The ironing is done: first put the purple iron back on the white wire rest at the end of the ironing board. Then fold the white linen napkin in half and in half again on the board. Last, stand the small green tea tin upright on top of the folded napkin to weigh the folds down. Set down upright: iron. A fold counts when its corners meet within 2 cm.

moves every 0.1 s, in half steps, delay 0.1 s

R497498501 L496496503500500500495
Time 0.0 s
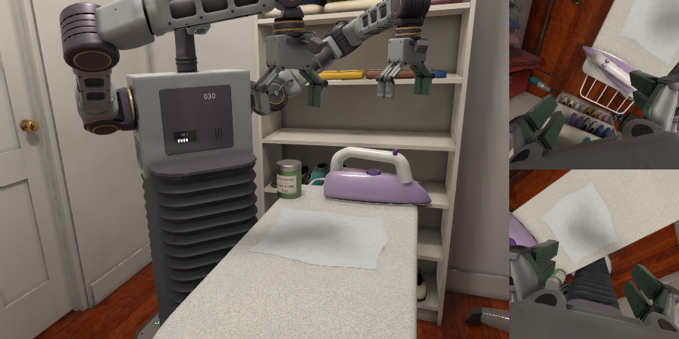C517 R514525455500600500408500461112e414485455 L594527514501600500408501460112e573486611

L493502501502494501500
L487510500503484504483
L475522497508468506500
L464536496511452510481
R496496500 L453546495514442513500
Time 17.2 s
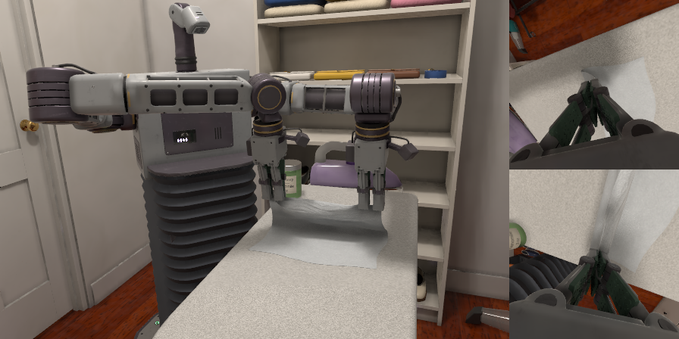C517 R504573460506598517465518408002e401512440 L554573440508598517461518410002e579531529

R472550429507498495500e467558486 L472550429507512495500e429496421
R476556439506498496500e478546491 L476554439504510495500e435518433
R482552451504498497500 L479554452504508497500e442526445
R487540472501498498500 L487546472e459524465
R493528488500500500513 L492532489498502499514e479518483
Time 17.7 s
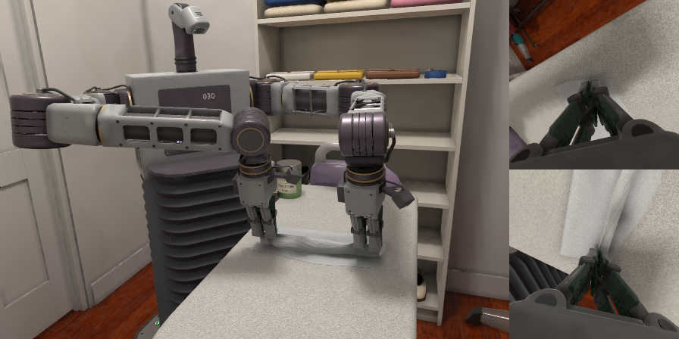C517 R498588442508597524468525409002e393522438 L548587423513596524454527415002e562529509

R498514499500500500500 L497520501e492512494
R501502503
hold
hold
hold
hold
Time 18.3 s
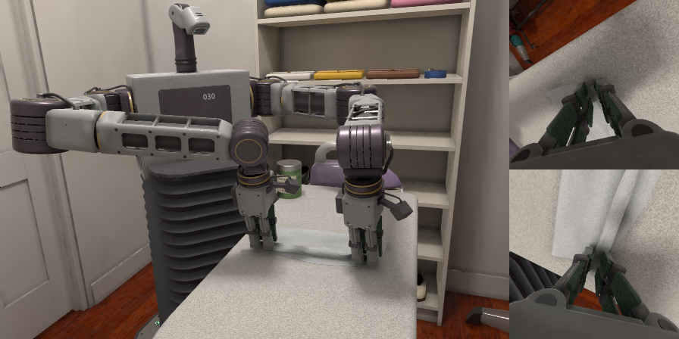C517 R498591441508597524468526409015e393524438 L547591422513597522453526415016e560531508

hold
hold
R500496504 L500498504
R502496505 L502498505
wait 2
R498498499 L497496501
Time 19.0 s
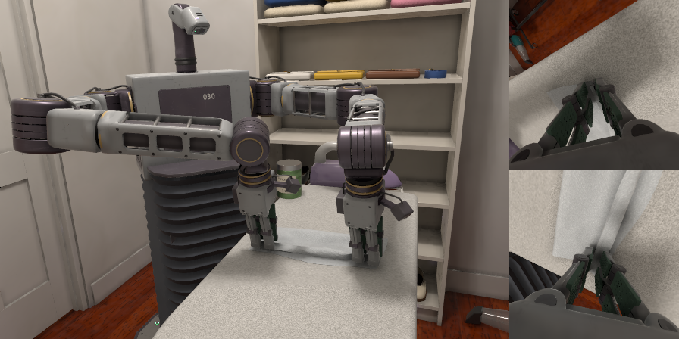C517 R498591442508597524468525409015e393524438 L548591422513597522453526415016e561531508

R495498488 L491496491
R489496477 L485494481
R485490466 L480486472
R484480463 L475474470499502502500
R477452475500504500500 L470454488499512502500
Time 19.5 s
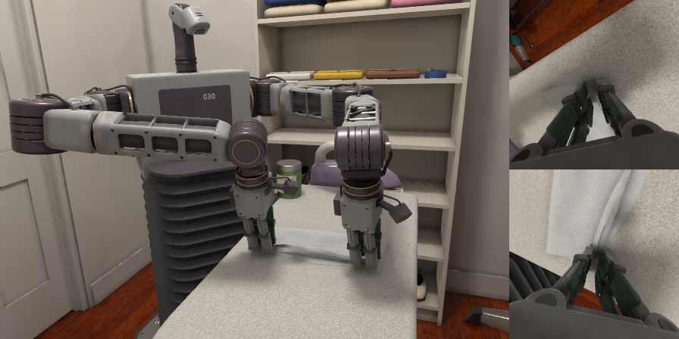C517 R497590437508597524468526409015e392524438 L545590418513597523453526415016e556531505

R465430490496510503504 L465442512498524504505
R448436501493520505500 L456456532497536505500
R434454508493526505505 L449482542498546508505
R420462508492530507500e430472511 L441498547498554508500e532500522
R412462506491532509500e426468515 L435500551498560508503e528498525
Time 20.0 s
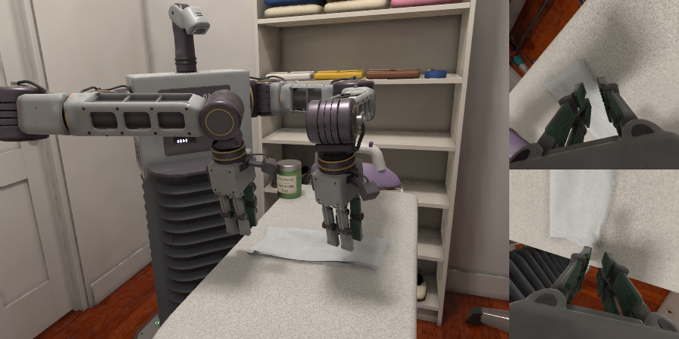C517 R485577434509598519455521413022e379518438 L535580421514597517432522431025e559527507

R410460507491534509500e424476519 L432498553498562508500e523502522
R409460509493536510505e426480524 L432496553499562511503e524506519
R409460509493536510500e429482528 L433496554499562511500e521506517
R409460509490536511500e430486530 L433496554497562510504e518506513
R414460507490534511500e434490530 L432498553497562510500e513508511
